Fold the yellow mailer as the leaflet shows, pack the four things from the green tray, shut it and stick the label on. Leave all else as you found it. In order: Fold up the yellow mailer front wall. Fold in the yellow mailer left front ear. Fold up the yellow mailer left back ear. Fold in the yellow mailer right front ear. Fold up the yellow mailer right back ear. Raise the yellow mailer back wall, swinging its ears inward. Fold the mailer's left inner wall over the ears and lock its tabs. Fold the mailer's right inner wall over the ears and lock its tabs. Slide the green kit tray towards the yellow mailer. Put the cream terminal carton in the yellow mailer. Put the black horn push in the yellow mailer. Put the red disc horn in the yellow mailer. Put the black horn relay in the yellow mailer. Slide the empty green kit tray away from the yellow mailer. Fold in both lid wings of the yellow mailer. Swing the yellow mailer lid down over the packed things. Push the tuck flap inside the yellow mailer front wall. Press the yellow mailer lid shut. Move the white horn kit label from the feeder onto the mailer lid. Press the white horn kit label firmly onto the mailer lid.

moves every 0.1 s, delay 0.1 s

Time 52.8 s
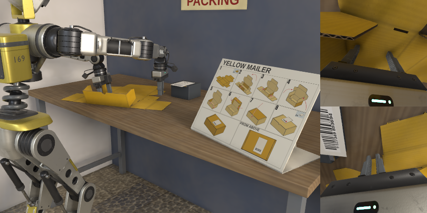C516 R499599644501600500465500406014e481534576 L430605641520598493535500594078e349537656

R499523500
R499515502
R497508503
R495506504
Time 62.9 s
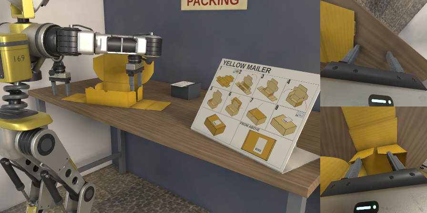C516 R469587628501600503464503407074e490528559 L363606670500600501407500538077e295530657

L509505498
L509504498500500500503
L506499499
L506492499500500499500
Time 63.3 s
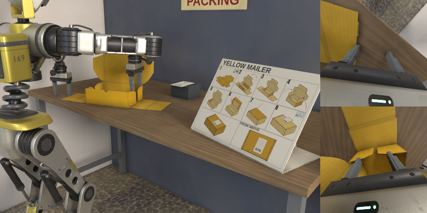C516 R469587628501600502464503407074e490528559 L364606669500600500407500538078e297531658

L508485498502500493500
L511480498505499486500
L513476496506499484500
L517472495506499483500
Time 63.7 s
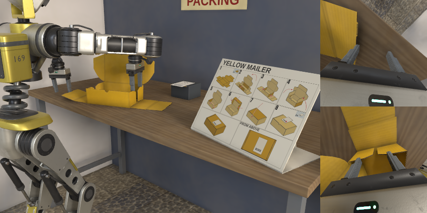C516 R469587628501600502464503407074e490528559 L366600668511599505407509537079e292529656

L522470493506499483500
L526469491506498484500
L531470489506497484500e497495499
L536471487506497484500e505496503
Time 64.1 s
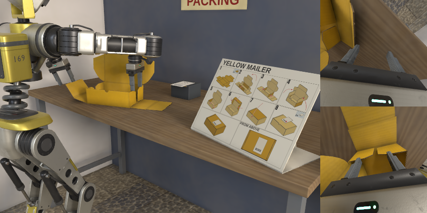C516 R469587628501600502464502407074e490528559 L375587665534593515411527536080e285527653

L540476485505497484500e512501506
L542482484505496486504e521505510
L543488484503497491500e532504515
L545493485501500497506
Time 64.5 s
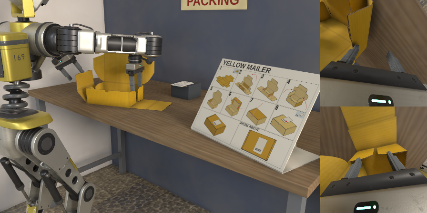C516 R469587628501600502464502407074e490528559 L391577658552582525416543534084e290527655

L546503486
L545512487
L540520489
L534524492
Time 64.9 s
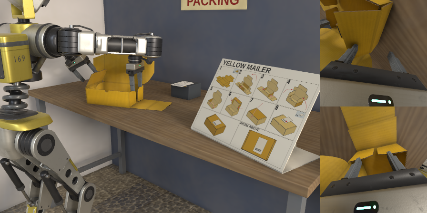C516 R469587628501600502464502407074e490529559 L410579652553581524417544534087e311530661

L526525496e527513499
L518525499500500500489e518511498
L511526502500500502500e513510498
L505527505501500504484
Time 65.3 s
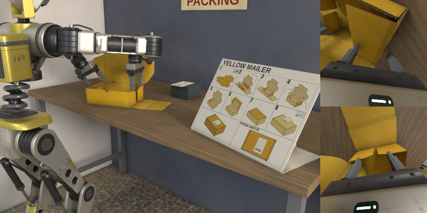C516 R469587628501600502464502407074e490528559 L420589649553581524417544534076e323536661

L501523508503500508500
L497520507505500512484
L495516508505499514500
L494513508505499514482
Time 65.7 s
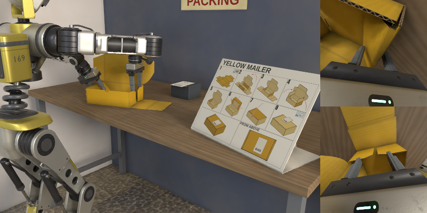C516 R469587628501600502464502407074e490528559 L420597652542586529412531536051e329538660

L493509508506500514500
L494505508506500514485
L494502507505500514500e520489498
L492503507505499513500
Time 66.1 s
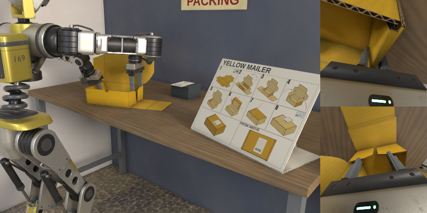C516 R469587628501600502464502407074e490528559 L418600654527590535408513538025e337537660

L493503505503499509490
L494504504501499505490
L497504503500500502492
L497505503500500502493
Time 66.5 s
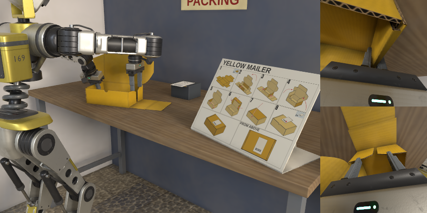C516 R469587628501600502464502407074e490528559 L417599655517591539407501538014e342534659

L499504502500500501495
hold
hold
L499507502500500500509
L499509502
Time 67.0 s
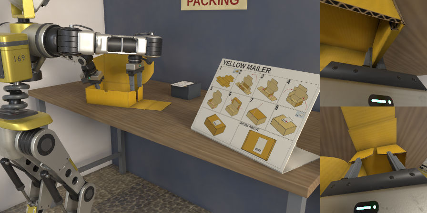C516 R469587628501600502464502407074e490528559 L416599655516591539407500538009e342534659

L499515502
L499519501
L499521501
L499520501
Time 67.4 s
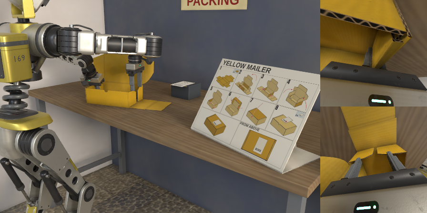C516 R469587628501600502464502407074e490528559 L416603655516590540407500537010e342536658

L499519501
L499518502
hold
hold
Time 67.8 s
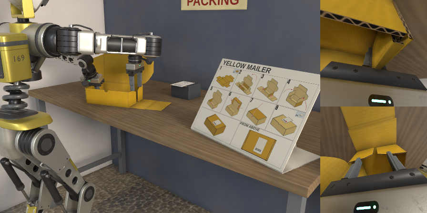C516 R469587628501600502464502407074e490528559 L416603655516591538407500537010e342536658

hold
R505498491 L500515502
R511485484498501501500 L500513502
R521480483499507500500
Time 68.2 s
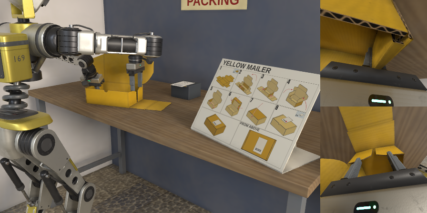C516 R470586626500600500464500407075e490528558 L416603655515591538407500537010e342536658

R529486483499514500500 L500512503
R535496483500523500500
R537502484500531500503
R538506485500534500500e503497482
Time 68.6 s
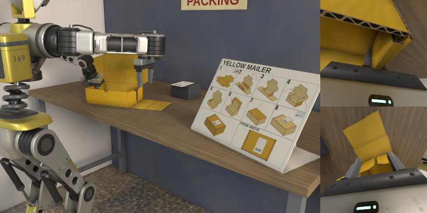C516 R483581618500600500441501419075e493526548 L416603655515591538407500537010e342536658

R538508486500535500500
R537512488500535500500
R535517490499534500500
R533522492499534500500
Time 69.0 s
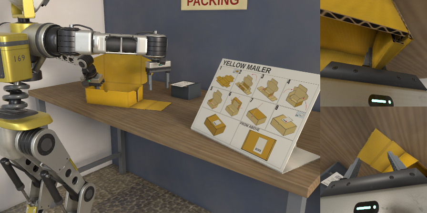C516 R496584612500600500411501454078e494526540 L416603655515591538407500537010e342536658

R532525494500535500503
R532527495500535500500
R530526496500533500500
R525522497500527500500
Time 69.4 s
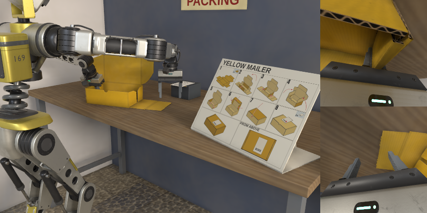C516 R512595608500600500401500510081e494529540 L416603655515591538407500537010e342536658

R519517497500521499500e500502505
R512511498500513499500
R506505500500506500500
hold
